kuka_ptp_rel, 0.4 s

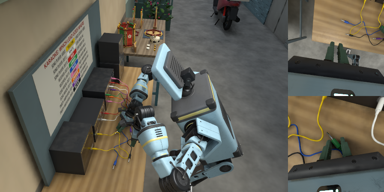R joints 124 27 -108 112 47 -53 69, 547 -13 796, 51 35 -79, 56 -83 0, 26. L joints 145 70 -73 124 107 -109 58, 405 326 1058, 23 0 -97, 1 -100 0, 12. Torso joints 321. Base. Camera 311 1086 1934, 5 -80 -60, -99 -10 4

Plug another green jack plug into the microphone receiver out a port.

R: PTP_REL {A1 -0.10, A2 0.17, A3 -0.01, A4 0.16, A5 -0.43, A6 0.17, A7 -0.07}
R: GRIP(0.2)
